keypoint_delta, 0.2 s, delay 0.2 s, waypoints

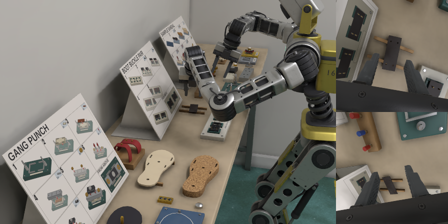R 228 629 1960, -31 95 5, 92 31 -26, 47. L 111 679 1833, 4 91 42, 99 1 -12, 47. Base. Camera 766, 0 38 92, 100 -1 0

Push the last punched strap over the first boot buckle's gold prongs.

R508489552489492508496500507 L501501501502499501502501501 B499500500
